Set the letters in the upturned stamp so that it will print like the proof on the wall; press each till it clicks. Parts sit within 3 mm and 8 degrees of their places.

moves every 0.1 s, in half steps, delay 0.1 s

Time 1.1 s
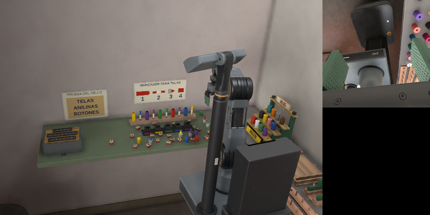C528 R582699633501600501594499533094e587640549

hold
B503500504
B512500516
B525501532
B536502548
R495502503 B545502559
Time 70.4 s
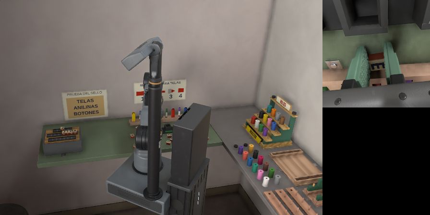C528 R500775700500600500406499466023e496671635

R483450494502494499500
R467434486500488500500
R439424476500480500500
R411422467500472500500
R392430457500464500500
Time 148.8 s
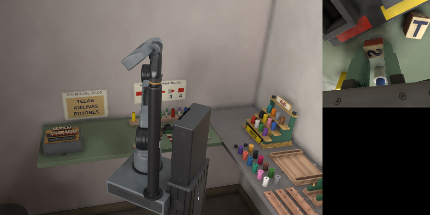C528 R495772663500600500600500495023e494652616

R414444481498522501500
R393440477498526501500
R384440475498528501500
R377442476500530500500
R376446475500530500500
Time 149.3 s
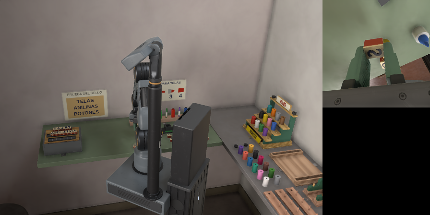C528 R472758658500600500597500476023e485646603

R376456475498530501500
R376466475498530501500
R377480476498530501500
R376490475500532500500
R376498475500532500500
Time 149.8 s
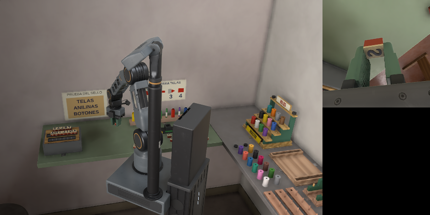C528 R440747651501600500587499451023e476645597

R376500475501530502500
R376502475499530503500
R376502475498530501500
R376502475500530500500
R376502475501530502500
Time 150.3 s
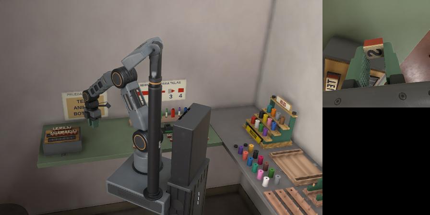C528 R408747645501600500570499429023e461651599

R376502475501530502500
R377502476500530500500
R375502475500530500500
R375502475499530503500
R379504475499530503500
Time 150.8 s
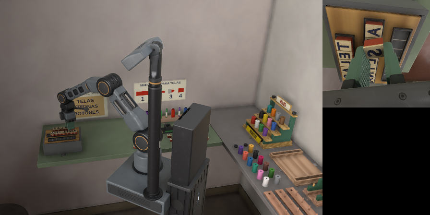C528 R376747638501600500549500413023e443663600

R384508477500528500500
R401512482500524500500
R421516484501520502500
R452512492501512502500
R477510495500506500500
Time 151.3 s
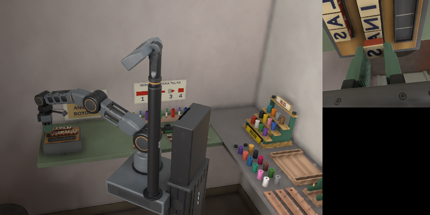C528 R349748632500600500527500404023e426687600

hold
hold
hold
hold
R501506502
